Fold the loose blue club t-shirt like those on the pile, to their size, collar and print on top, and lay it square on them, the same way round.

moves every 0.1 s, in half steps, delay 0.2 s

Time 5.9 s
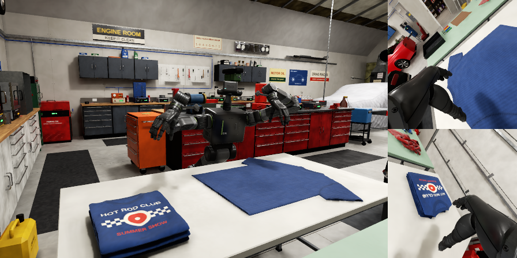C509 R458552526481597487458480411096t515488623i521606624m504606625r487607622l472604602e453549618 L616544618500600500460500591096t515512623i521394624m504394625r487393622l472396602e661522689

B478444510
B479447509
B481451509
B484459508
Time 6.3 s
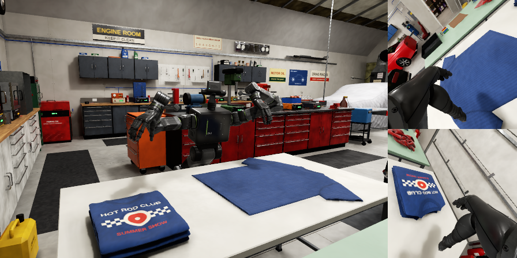C509 R439552522482597487461480410096t515488623i521606624m504606625r487607622l472604602e435549615 L594544619500600500457500590096t515512623i521394624m504394625r487393622l472396602e641522691

B486466506
B490475505
B493484503
B497493501
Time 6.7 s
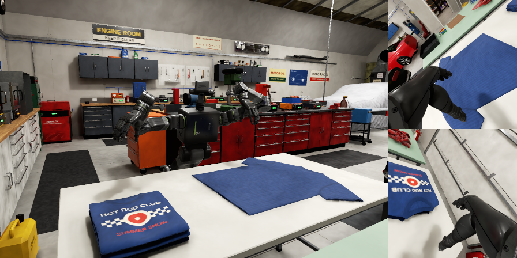C509 R422552519482597486463480409096t515488623i521606624m504606625r487607622l472604602e415549611 L575544620500600500455500589096t515512623i521394624m504394625r487393622l472396602e619522693

hold
hold
hold
hold
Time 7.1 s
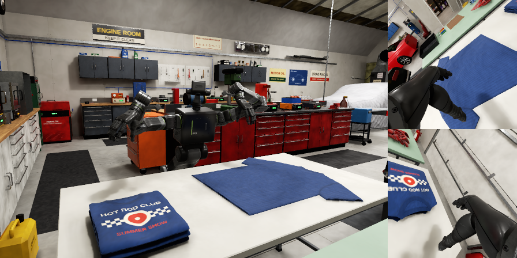C509 R421552518482597486464480409096t515488623i521606624m504606625r487607622l472604602e413549610 L573544620500600500454500589096t515512623i521394624m504394625r487393622l472396602e617522693

R508506511500496500500t500501501i500499501m500498500r500498500l500499501 L502506509t500499500i500501500m500502500r500502500l500501501
R525512521502492499500t500507501i500493501m500493500r500493500l500495503 L509516516t500493501i500507501m500507500r500507500l500505503
R539516529502490499500t500511501i500488501m500488500r500488500l500492504 L517524520t500489501i500512501m500512500r500512500l500508504
R541518532503488498500t500515501i500486501m500488500r500488500l500492504 L518526521t500485501i500514501m500512500r500512500l500508504
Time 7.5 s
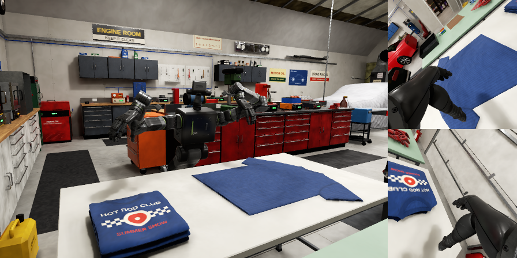C509 R421552519482597486464480409096t515488623i521605624m504606625r487606622l472604602e412550611 L573545620500600500455500589096t515512623i521395624m504394625r487394622l472396602e617522693

R542524534503488498500t500513500i500488500m500488500r500488500l501492504 L518528524t500487500i500512500m500512500r500512500l501508504
R545526537503486498500t500512500i500489500m500488500r500488500l501493503 L517530527t500488500i500511500m500512500r500512500l501507503
R551530539503484498500t500513500i500489500m500488500r500488500l501490502 L519534529t500487500i500511500m500512500r500512500l501510502
R552530541506484498500t500507500i500489500m500488500r500488500l500488501 L521536529t500488500i500511500m500512500r500512500l500512501
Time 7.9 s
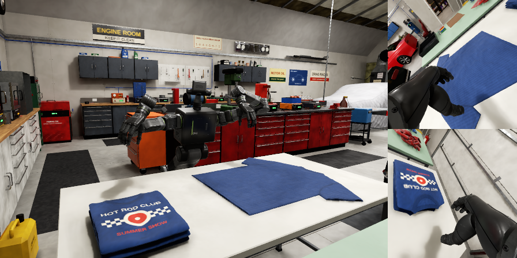C509 R429557524484598486472482406072t515504624i521590626m504592625r488592622l472595607e408553613 L576550624500600500454500589072t515497624i521410626m504408625r488408622l472405607e621526697

R558532544506482498500t500504500i500495500m500495500r500495500l500489500 L523540531t500496500i500505500m500505500r500505500l500511500
R559532546505482496500t500503500i500496500m500495500r500495500l499496500 L524542532t500498500i500504500m500505500r500505500l499504500
R562536546505482496500l500498500 L524542532m500501500l500502500
R563538548505480496500t500503500r500498500l500499500 L525542534t500488498i500508499m500504499l500501500
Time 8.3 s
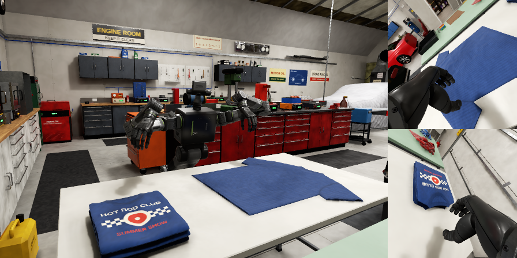C509 R440564533486598488483485403048t515514624i521577626m504578625r488578622l473580609e405556616 L580558630500600500454500589046t515484624i521423626m504422625r488422622l473420609e626531703

R564538550505480496500t500503500i500497500 L525544534t500498500i500501500m500501500e519524543
R567538550505480496500t500510499i500494499m500497499 L525546537t500491498i500505499m500504499e517522547
R567538550506480498500t500501500i500500499m500499500 L526546535t500504501i500497501m500500501
R568538552506480498500i500502500 L526546535i500498500
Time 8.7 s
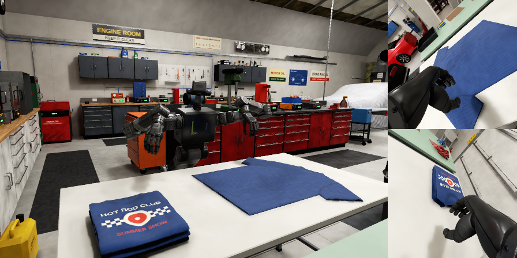C509 R453572542490599489496489401043t515517624i521575626m504576625r488576622l473578609e402559618 L585568636500600500454500589036t515478624i521428625m504425625r488424622l473422609e630537711

R568540552505480496500m500501500 L526546535
R567538550505480496500m500501500 L526546535
R566538549505480496500 L526546535i500499500
R563538548506480498500 L523544535
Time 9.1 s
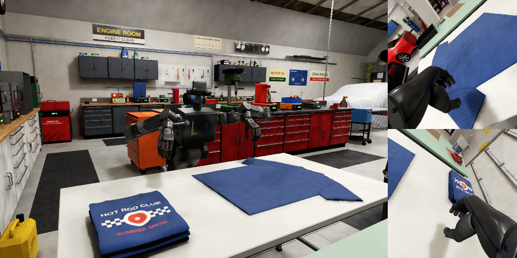C509 R467581553493599491510492401041t515519624i521575625m504575625r488576622l473578609e402562618 L590578643500600500454500589041t515481624i521426625m504425626r488424622l473422609e633543722

R562536546505480496500 L522542533
R560536545505482496500 L523542531
R558534544505482496500 L523540531
R554532542505482496500 L520538530
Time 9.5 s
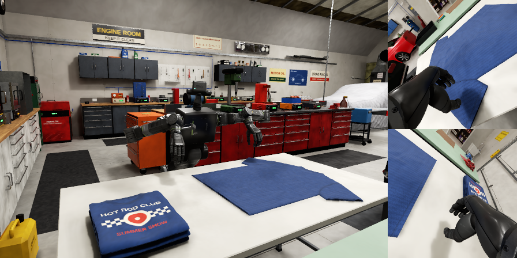C509 R482590564497600494526495404042t515519624i521575625m504575625r488576622l473578609e406566616 L596588651500600500454500589042t515481625i521425625m504425626r488424622l473422609e635550735

R550530538506484498500 L519536529
R547530537504486499500 L518532524
R545526534503486498500 L517530523
R540524530503488498500 L514528522
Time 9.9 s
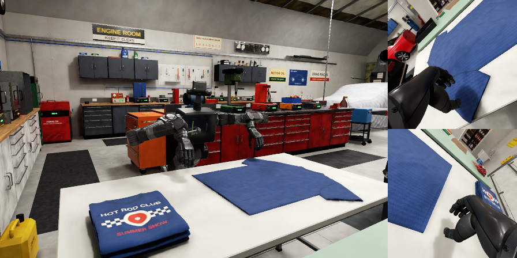C509 R493597572499600498537499407042t515519624i521575625m504575625r488576622l473578609e410570614 L600597656500600500454500589042t515481625i521425625m504425626r488424622l473422609e634553744

R535518527503490498500 L513524520
R528516524502492499500 L509518516
R515510514 L506510511
R505504506500498500500
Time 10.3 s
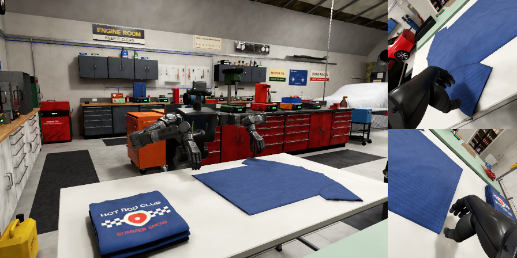C509 R500602577500600500544500410042t515519624i521575625m504575625r488576622l473578609e413572612 L603602660500600500454500589042t515481625i521425625m504425626r488424622l473422609e633554750

R498498501
hold
hold
hold
hold
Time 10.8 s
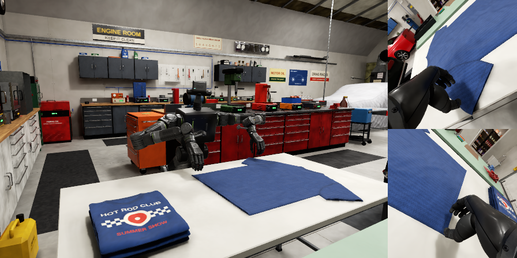C509 R502603579500600500546500411042t515519624i521575625m504575625r488576622l473578609e414573612 L604603661500600500454500589042t515481625i521425625m504425626r488424622l473422609e633555752

R497498500 L500496503
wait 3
R500506500 L498506501
R500514500 L497514502
R500522500 L498522504
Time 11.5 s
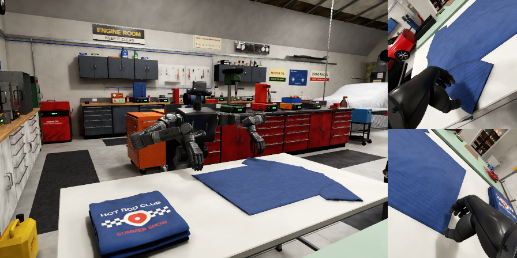C509 R502604579500600500546500411042t515519624i521575625m504575625r488576622l473578609e414573612 L604603661500600500454500589042t515481625i521425625m504425626r488424622l473422609e632555752

R502524499 L498524504
R502528499 L498526504
R503526500 L496526505
R501524502 L498524504
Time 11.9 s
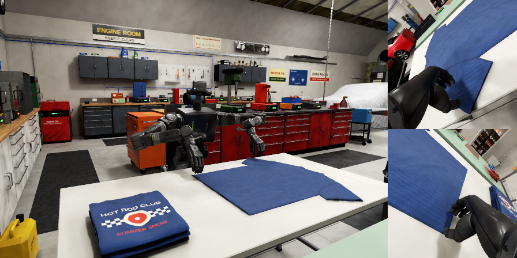C509 R503608578500600500546500411042t515519624i521575625m504575625r488576622l473578609e414575613 L603608661500600500454500589042t515481625i521425625m504425626r488424622l473422609e632556752

R500518500 L497518502
R500510500 L498508501
L498502501
hold
